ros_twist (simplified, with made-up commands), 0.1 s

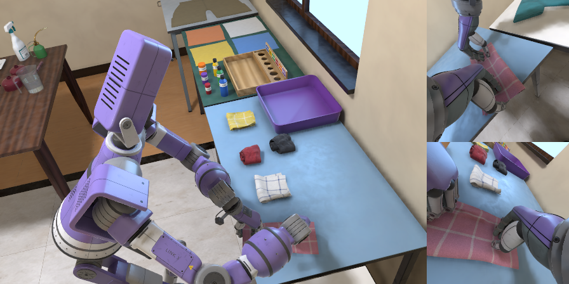R 569 -115 775, -1 -3 -100, 43 90 -3, 10, tips 15 34 124, 21 60 125, 4 59 125, -13 60 122. L 406 -77 780, -18 3 -98, -97 19 18, 28, tips 15 -25 125, 21 -69 126, 4 -68 125, -13 -69 122. Base. Camera 367 -804 1876, -2 75 -66, 99 -9 -13

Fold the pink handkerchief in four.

right_twist: {linear: {x: -0.016, y: 0.018, z: 0.000}, angular: {x: 0.02, y: 0.03, z: 0.34}}
right_gripper: {position: 0.012}
right_thumb: {thumb_x: 0.000, thumb_y: 0.000, thumb_z: 0.000}
right_index: {index_x: 0.000, index_y: 0.000, index_z: 0.000}
right_middle: {middle_x: 0.000, middle_y: 0.000, middle_z: 0.000}
right_ring: {ring_x: 0.000, ring_y: 0.000, ring_z: 0.000}
left_twist: {linear: {x: -0.018, y: -0.044, z: -0.009}, angular: {x: 0.00, y: 0.01, z: 0.43}}
left_gripper: {position: 0.029}
left_thumb: {thumb_x: 0.000, thumb_y: 0.000, thumb_z: 0.000}
left_index: {index_x: 0.000, index_y: 0.000, index_z: 0.000}
left_middle: {middle_x: 0.000, middle_y: 0.000, middle_z: 0.000}
left_ring: {ring_x: 0.000, ring_y: 0.000, ring_z: 0.000}
cmd_vel: {linear: {x: 0.000, y: 0.000}, angular: {z: 0.00}}
